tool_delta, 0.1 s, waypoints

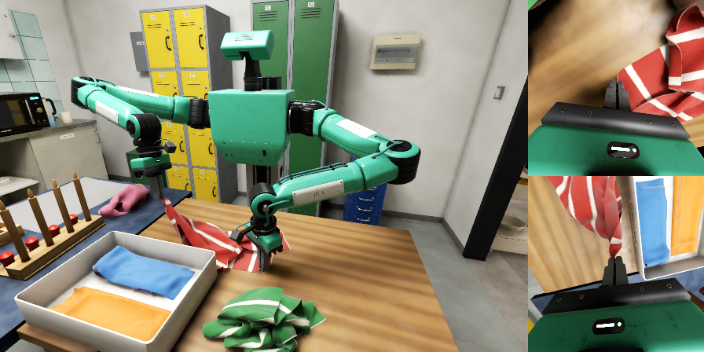R -322 340 681, 10 98 -17, -31 -13 -94, 2. L -3 502 561, 0 100 -1, -57 1 82, 3. Base. Camera 516, 0 38 93, 100 0 0

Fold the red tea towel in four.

R500500499500499500503 L499499499500500500503 B500500500
